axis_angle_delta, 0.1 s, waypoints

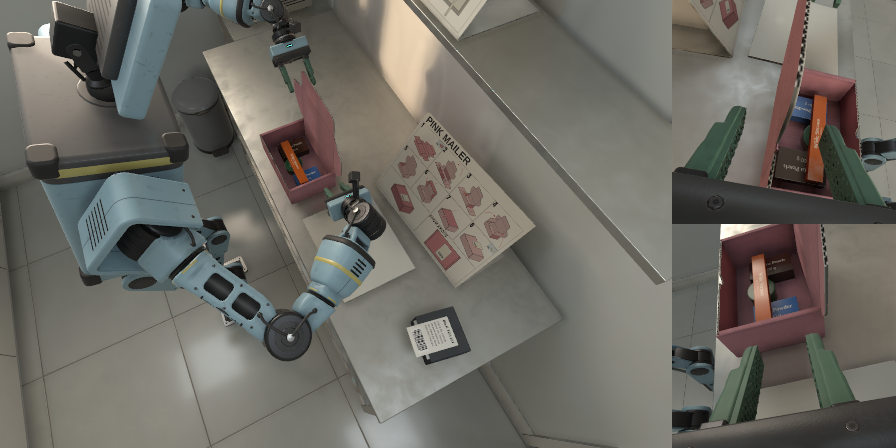R 470 -194 174, 1 83 -56, 100 -2 -2, 36. L 523 139 246, 0 -81 -58, -100 0 0, 60. Base. Camera 235 -677 1071, 19 39 -90, 90 -44 0

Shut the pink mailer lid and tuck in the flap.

right position: 2.1 -0.1 0.2; rotation: 1.00 -0.04 0.03 5.3; gripper: 3.7
left position: -0.1 -0.5 -0.5; rotation: -0.12 0.62 -0.78 1.5
base: 0.0 0.0 0.0
